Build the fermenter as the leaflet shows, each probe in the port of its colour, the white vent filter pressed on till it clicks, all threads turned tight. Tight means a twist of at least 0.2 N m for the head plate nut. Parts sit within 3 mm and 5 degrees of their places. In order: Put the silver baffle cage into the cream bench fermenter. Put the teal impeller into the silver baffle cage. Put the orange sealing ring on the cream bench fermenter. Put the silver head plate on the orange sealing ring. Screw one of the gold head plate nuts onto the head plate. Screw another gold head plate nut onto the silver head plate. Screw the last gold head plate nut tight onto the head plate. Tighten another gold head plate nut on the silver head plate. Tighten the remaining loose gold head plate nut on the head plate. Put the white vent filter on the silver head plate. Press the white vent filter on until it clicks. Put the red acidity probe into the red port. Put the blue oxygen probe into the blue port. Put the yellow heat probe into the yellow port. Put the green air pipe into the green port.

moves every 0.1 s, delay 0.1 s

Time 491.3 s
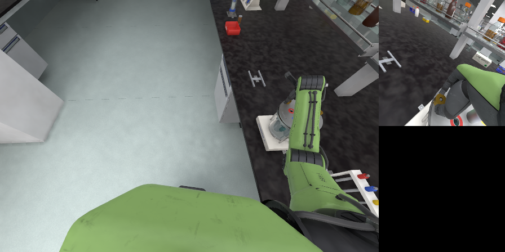C561 R626640365493597521592499538011t513528624i516563625m507544567r490541559e587610275

R500499498510509504500
hold
R499499500500500500500m500501499r500501499
Rt503514496i502486496
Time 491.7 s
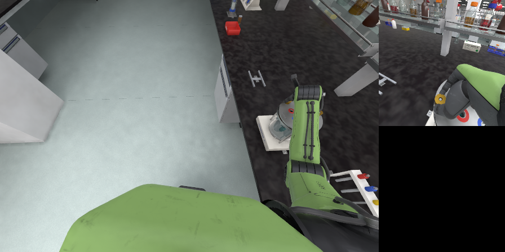C561 R626640365491590542598500520011t514528624i515564625m507544564r490542557e588613269

R500499500498499499500t501505499i501495499m500501500
R500499501496498499500t500499500i500501500m500499501r500499501
R499499501495497499500t500498500i500502500
R499499501494495498500t500497500i500503500
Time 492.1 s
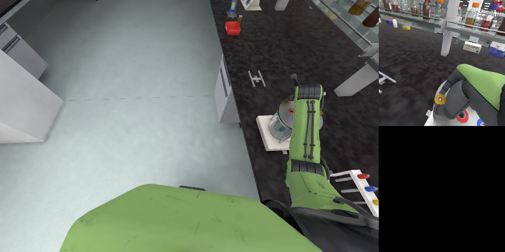C561 R627639365492592539598500521013t514527624i515564625m507545563r490542556e588613270

R499499503489490496500t500497500i500503500
R499499504483484494500t500497500i500503500
R498499505478474490500i500503500m500500504r500499504
R497500505476466486500m500500506r500499506
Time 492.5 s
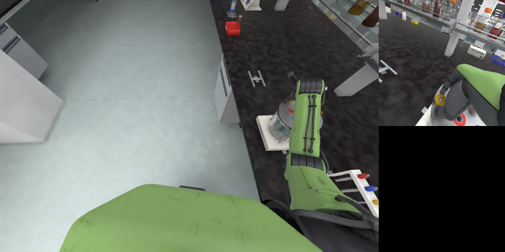C561 R626639365492597524594499535017t514524624i515568625m507544564r490541557e587610275

R497500504477460483500t501500500m500499507
R496500503480458480500i500501500m499500506r500500505
R495501501483457478500m499499503
R494501500486458475500m500500502r500500503
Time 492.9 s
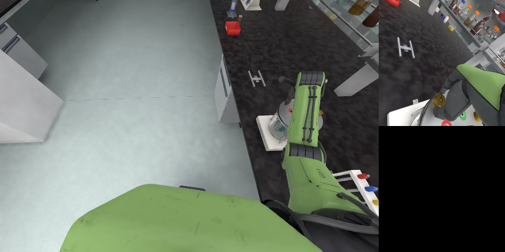C561 R626639366511599492563499577019t515523624i515570625m507543571r490540563e585607281

R494502499490459472500m500501502
R494503498494462472500
R496502498497476481500
R498501499499490492500
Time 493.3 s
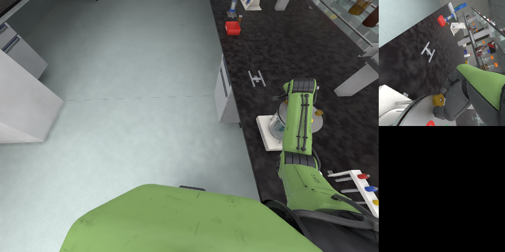C561 R626640366551586496510499599019t515523624i515571625m506544574r490540566e583613274

hold
hold
hold
hold
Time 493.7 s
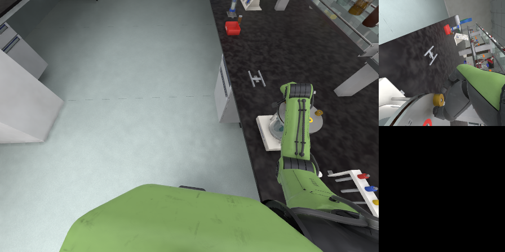C561 R625640365558582500501499600019t515523624i515571625m506544574r490540566e583614272

R500499500500501501500t500504500i500495500
R500499500500502502500
R500500501500503503500i500495500
R500500500500503503500t500503500i500495500
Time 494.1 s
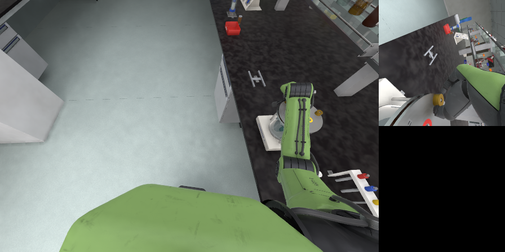C561 R625640366557582499503499600015t515525624i515568625m506544574r490540566e583614273

R500500500500503503500t500498500i500495500
R501499500500504504500i500497500
R502499501501510508500t501506499i501493498m500500499r500500499
R503498501503518514500t501515497i502486495m500500497r500500497
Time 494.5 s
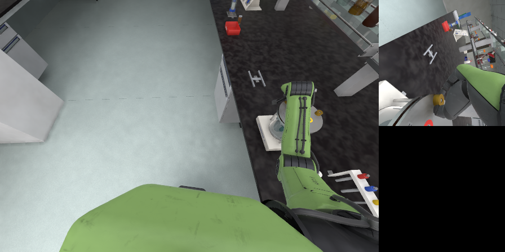C561 R625640366553585496508500600014t515525624i515565626m506544574r490540566e583613274

R504498500506529521500t502521495i503481493
R505498500509537524500m500500497r500500497
R505498499513541524500t503519494i503481493m500500497r500500497
R505498498516542522500m500500497
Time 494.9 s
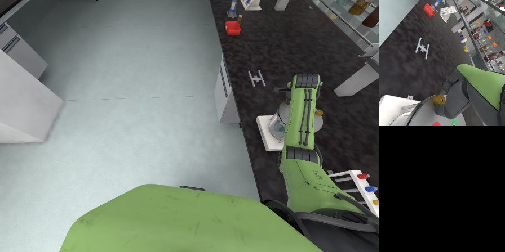C561 R626640366526596489544499590011t514528624i516563625m506544571r490540563e584608280

R504499496520543520500t505519494m500500497r500500497
R503499495524542518500m500500497r500501497
R502500493529538515500
R501500493531533513500m500500497r500501497
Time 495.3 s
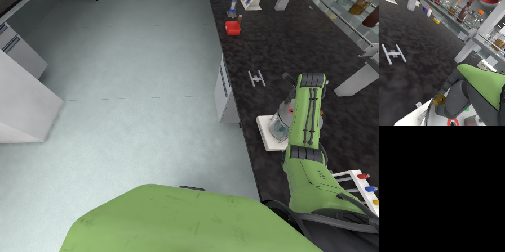C561 R626640365495599510587499549011t513528624i516563625m506544568r490541560e586608278

R500500494522521508500
Rt506519495m500500497r500501498
hold
hold
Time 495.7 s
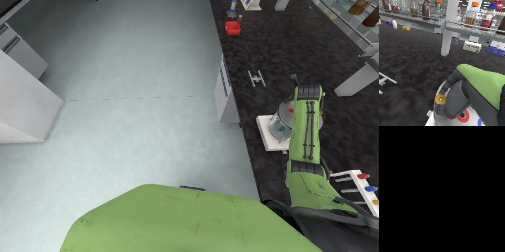C561 R626640365491591542598500520011t513528624i516563625m506544565r490542557e587613269

R500499500498499500500t505514496i501486495m500501499r500501500
R500499500497498499500t502505499i500495499m500501500r499500500
R500499500495497499500t500499500i500501500m500500501r500499500
R500499500494496498500t500498500i501502500r500499500
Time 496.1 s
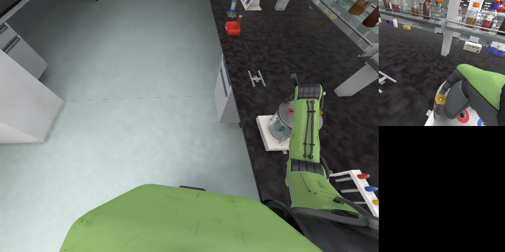C561 R626640365491592539598500522012t512528624i516564625m506545563r490543556e587613270

R500499502489491497500t500497500i501503500
R499499503484484494500t500496500i500503500
R498498505478474490500i500503500
R497499505475465486500t501498500i499503500m500499504r500499504
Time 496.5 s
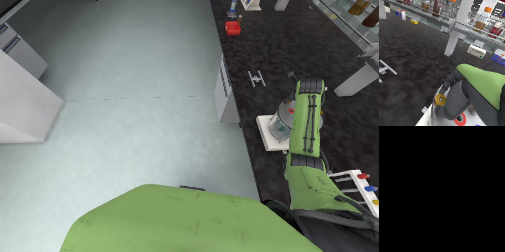C561 R626639365492597524594499534016t512525624i516567625m506544564r490542556e587610275

R497499504477460483500t502499500m500500506r500499505
R496500503480458480500m500500506r500499505
R495501501484457477500m500500506r500499506
R494501500487458475500t501500500m500499504
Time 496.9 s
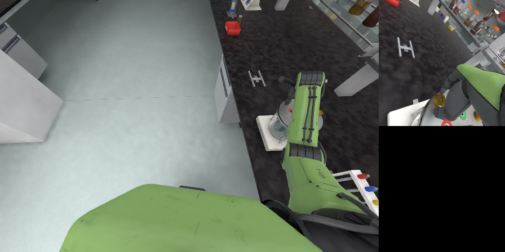C561 R626639365511599492563499577019t514523624i516570625m507544570r490541561e585607281

R494503499490459472500r500500504
R494502499493462472500m500500501
R496502498496476481500
R498501499499490492500
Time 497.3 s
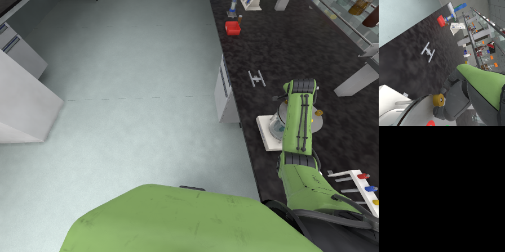C561 R625640366551586496510499599019t515523624i516570625m507543573r490540566e583613274

Rm500500501
hold
hold
hold
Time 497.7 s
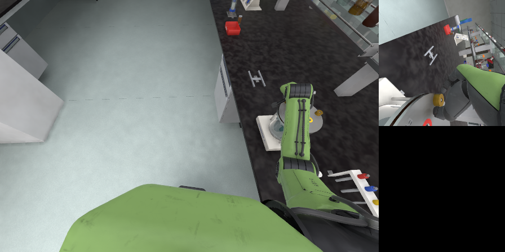C561 R625640365558582500501499600019t515523624i516570625m507543574r490540566e583614272

R500499500500501501500t500504500i499495500
R500499500500502502500
R500500501500503503500i499495500
R500500501500503503500t500503500i500494500
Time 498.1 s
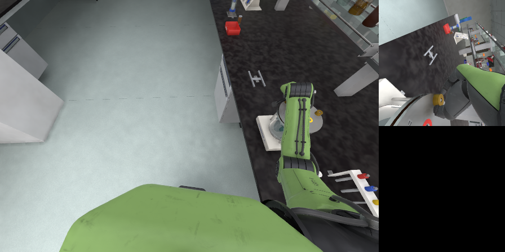C561 R625640366556583499503499600014t515526624i515566626m507543574r490540566e583614273

R500500500500503503500t500499500i501494500
R501499500500505504500i500496500
R502499500501511508500t501507499i501492498m500500499r500500499
R503499501502518514500t502515497i503485495m500500497r500500497
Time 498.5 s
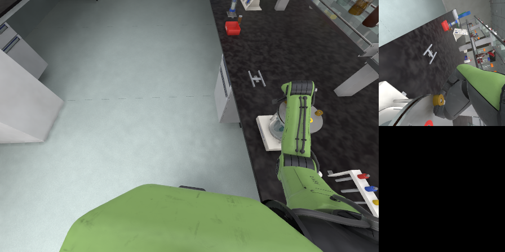C561 R625640366551586495510499600014t515525624i515564626m507543574r490540566e583613274

R504498500506528520500t502520494i504480492
R505498500509537524500m500500497r500500497
R506498498513542524500t504521494i502479492m500500497r500500497
R506498496516543522500t506521494i502480493m500500497
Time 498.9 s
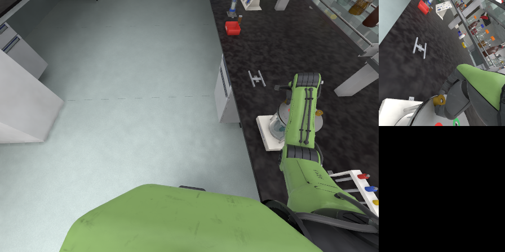C561 R625640366526596489543499590011t512527624i517562625m507543571r490540563e584608280

R506499494520543520500m500500497r500500497
R507500491523542518500
R505501489528538515500t501516495m500500497r500501497
R505501487530533512500
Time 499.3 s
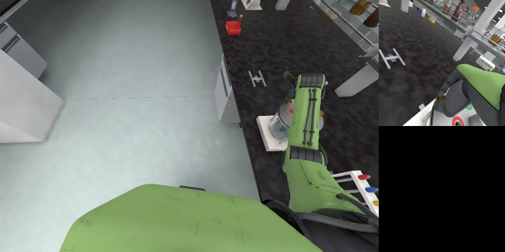C561 R626639366493598516590499544001t519535623i518558625m507543568r490540559e586608278

R504500487521521508500t497512496i501483493m500500497r500501498
R503500489509509503500
Rt497513496m500501498r500501498
R502500489
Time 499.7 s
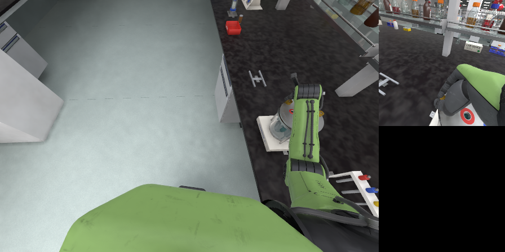C561 R626639366491590543598500520000t519537622i517555624m507543565r490542557e588613269

Ri502483493m500501499r500501499
Rt497511496m500501499r500501500
R500500489t496500500i501491497m500500502r500500502
Rt494488503i499506500m500497504r500498506
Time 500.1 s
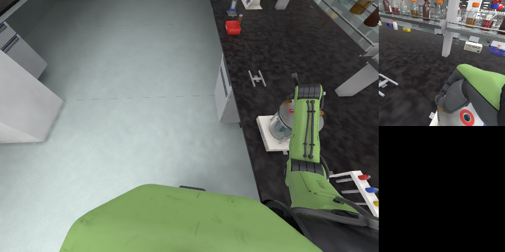C561 R626639366491590543598500520000t522544621i516554624m507545563r490543556e587613268

R498500489t493479504i498516501m500497508r500499507
Rt491477504i498517501m499500508r500499505
Rt490479502i499513500m499501506r500499505
R499505500t491483501i500505500
